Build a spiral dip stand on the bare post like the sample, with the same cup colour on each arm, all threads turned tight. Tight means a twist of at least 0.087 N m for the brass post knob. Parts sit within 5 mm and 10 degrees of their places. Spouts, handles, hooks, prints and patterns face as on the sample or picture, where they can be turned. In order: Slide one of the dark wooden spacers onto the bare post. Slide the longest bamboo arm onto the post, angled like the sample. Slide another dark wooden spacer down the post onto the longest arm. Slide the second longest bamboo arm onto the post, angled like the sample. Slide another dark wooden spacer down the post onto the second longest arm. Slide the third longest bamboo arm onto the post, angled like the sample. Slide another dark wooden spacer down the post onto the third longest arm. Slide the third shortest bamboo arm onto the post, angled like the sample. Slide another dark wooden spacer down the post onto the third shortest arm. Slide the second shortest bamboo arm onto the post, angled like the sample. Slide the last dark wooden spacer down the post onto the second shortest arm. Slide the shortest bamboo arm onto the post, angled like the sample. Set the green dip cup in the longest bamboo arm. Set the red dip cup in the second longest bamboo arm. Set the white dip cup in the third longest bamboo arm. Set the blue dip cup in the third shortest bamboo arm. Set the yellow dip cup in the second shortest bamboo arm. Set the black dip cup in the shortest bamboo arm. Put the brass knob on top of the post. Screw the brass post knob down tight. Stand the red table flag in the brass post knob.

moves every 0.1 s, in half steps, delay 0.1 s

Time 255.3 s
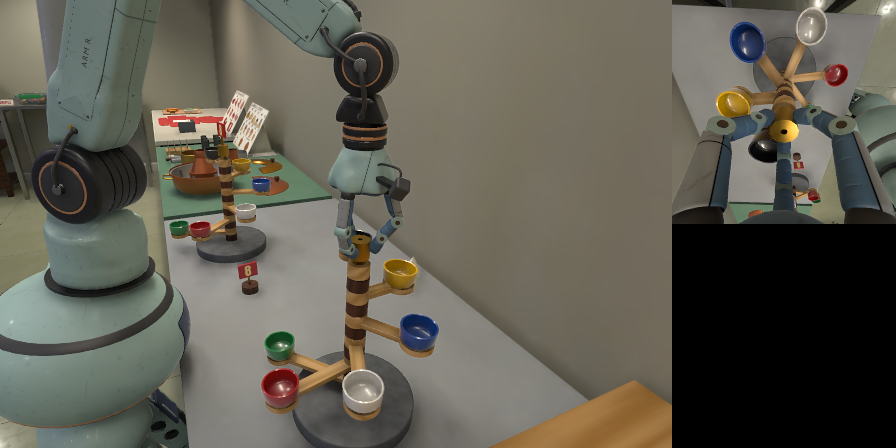C524 R510567384500600500400500507026t500479646i518510646m482511646e437461403

Ri489494495
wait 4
Rt500504499i494497498m506498498
Rt500499500i499500500m501500500
Rt500498500i502501500m498501500
R500498500500496500500t500496500i504502500m497502500
R500498500500472500500t500496500m497502500
R500500500500444500500t500497500m497502500
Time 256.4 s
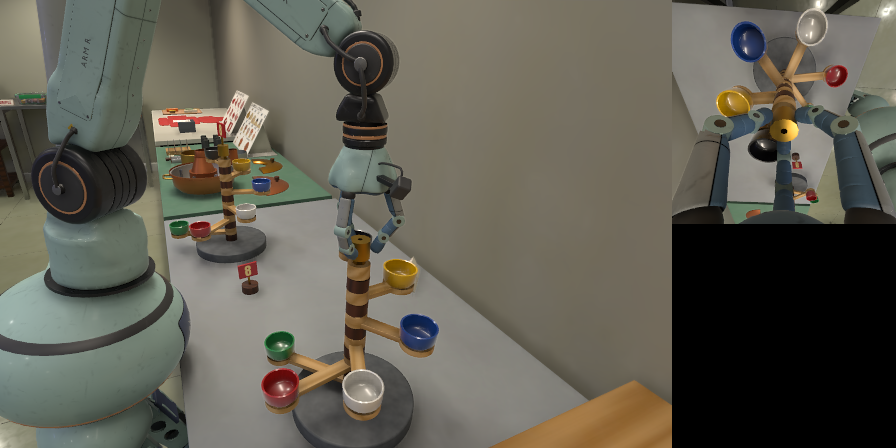C524 R510567384500600500400500503032t500476646i521512647m479512646e437461403

R500502500500418500500t500498500i503502500
R500500500500398500500
R500500500500390500500t500499500
R500500500500390500500t500499500
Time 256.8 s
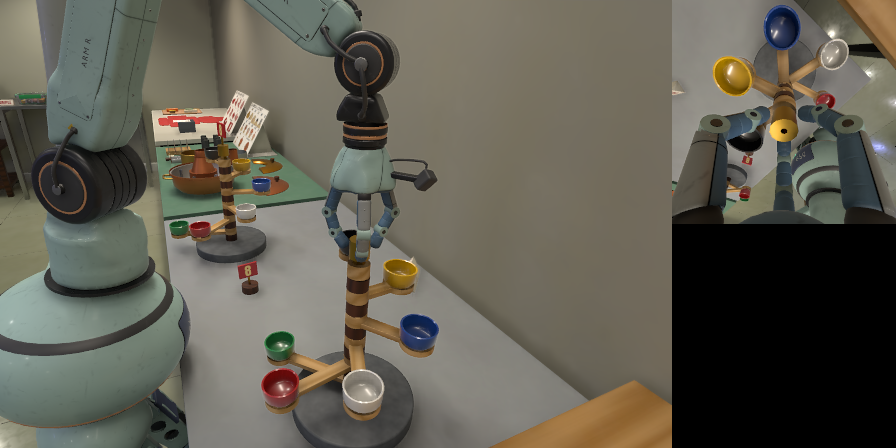C524 R510567384500600500419500442038t500473646i524513647m476514646e437461403

R500500500500390500500
R500500500501390499500
R500500500501388499500m499500500
R500500500499388499500
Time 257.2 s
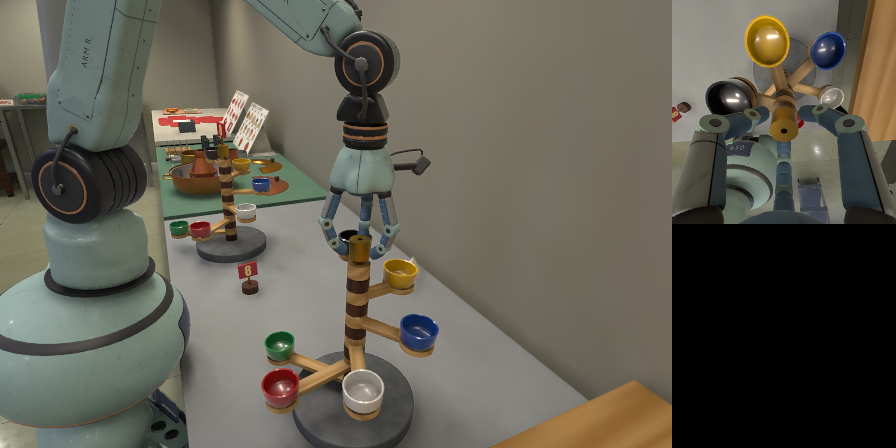C524 R510567384500600501488501401039t500472646i524514647m476514646e437461403

R500500500499390499500
R500500500500390500500
R500502500500390500500
R500502500500388500500
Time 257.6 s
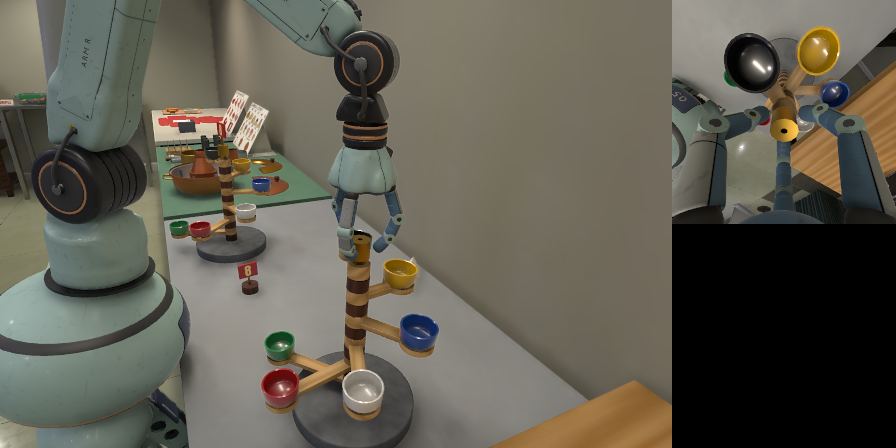C524 R510567384500600500564500423040t500472646i524514647m476514646e437461403

R500500500500388500500
R500500500500388500500
R500500500499388499500
R500500500500390497500
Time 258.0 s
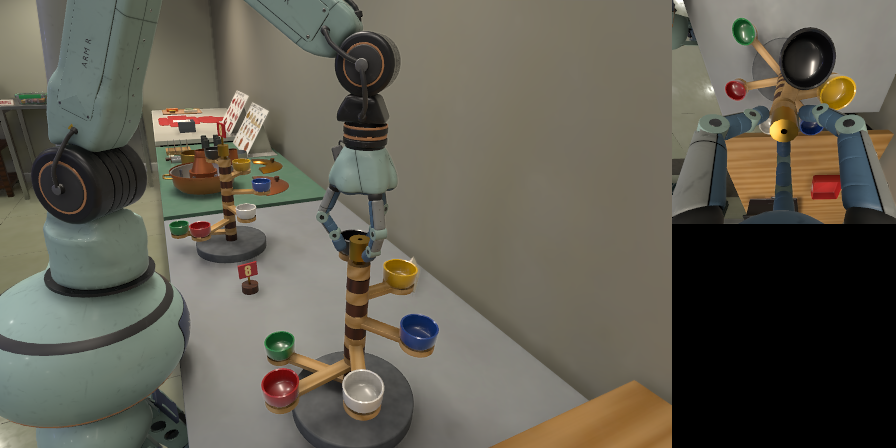C524 R510567384500600500600500496040t500472646i524514647m476514646e437461402

R500500500500388500500
R500500500500388500500
R500500500500390500500
R500500500499390499500
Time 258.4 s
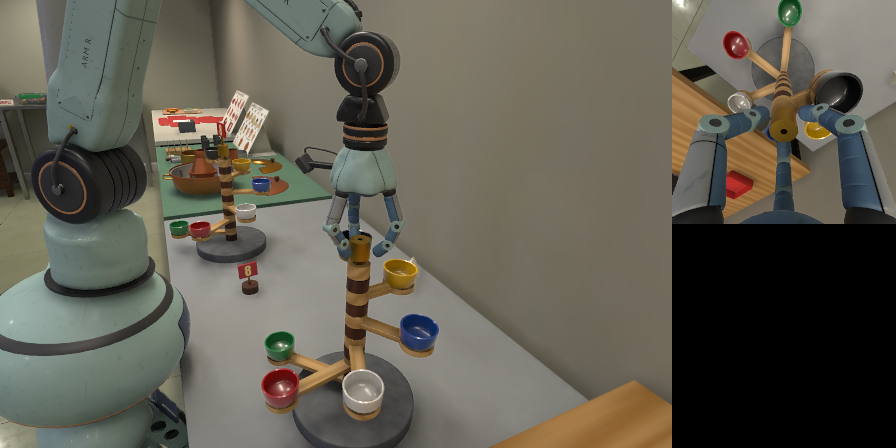C524 R510567384500600501570500571040t500472646i524514647m476514646e437461403

R500500500499390499500
R500500500500388500500
R500500500500388500500
R500500500500388500500
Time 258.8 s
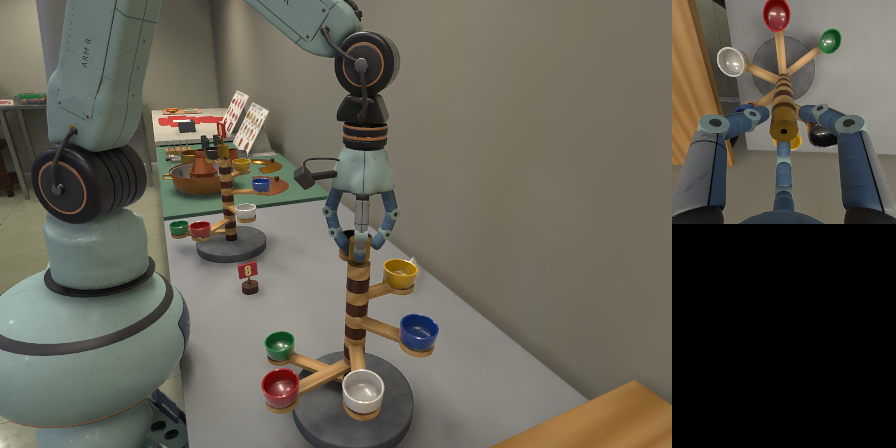C524 R510567384500600500495500600040t500472646i524514647m476514646e437461403

R500500500499388499500
R500502500500392497500
R500500500501408499500
R500500500500428500500
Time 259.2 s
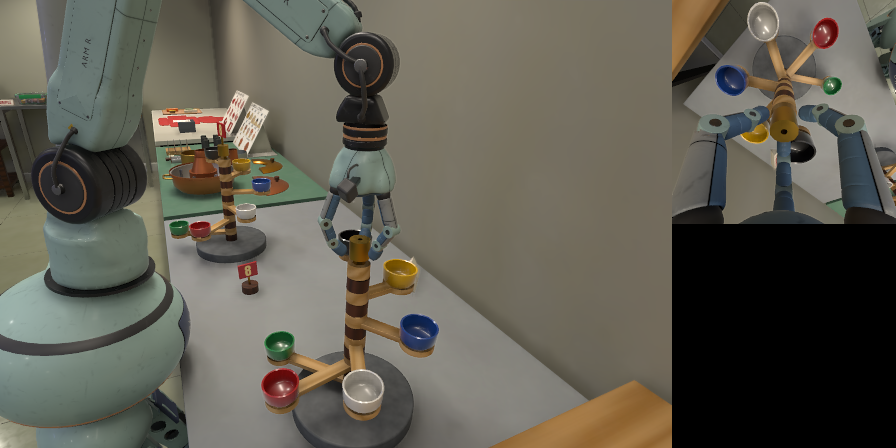C524 R510567384500600501425500566040t500472646i524514647m476514646e437461403

R500500500500460500500
hold
R500500500500498500500
hold
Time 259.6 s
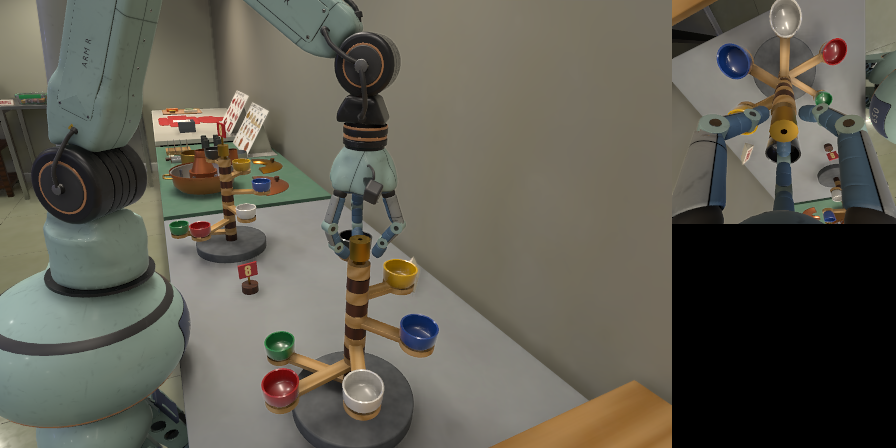C524 R510567384500600501410499544040t500472646i524514647m476514646e437461402

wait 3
R500500500500502500500t500504500i495498500m504498500
hold
Rt500504500i495497500m504498500
R500500500500506500500t500504500i495497500m504498500
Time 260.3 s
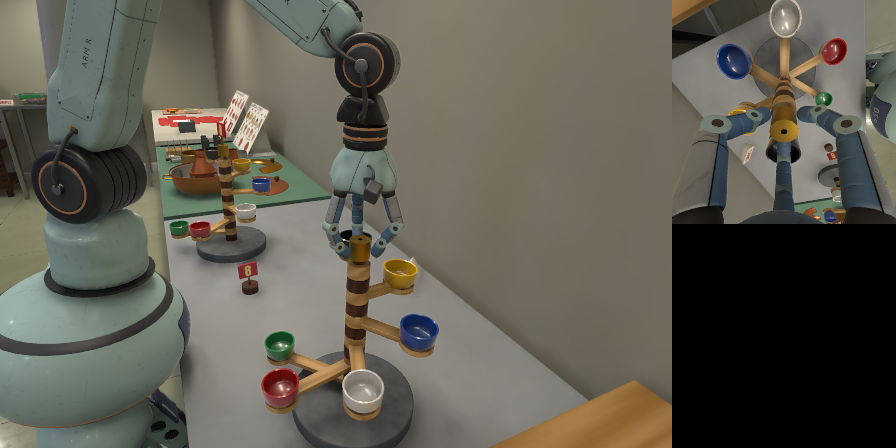C524 R510567384500600501411500545034t500475646i521513647m478512647e437461402

R500500500500528500500t500504500m504498500
R500500500500556500500t500501500i497498499m502499500
R500500500500582500500t500504498i492496496m506497497
R500500500500602503500t500507497i488493494m510494495
